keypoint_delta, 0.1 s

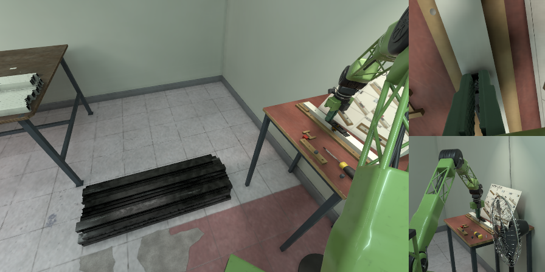R 642 635 748, 0 100 0, 95 0 31, 8. Camera 1519, 0 71 71, 100 0 0

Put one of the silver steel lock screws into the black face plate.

R500499499491500497510500503
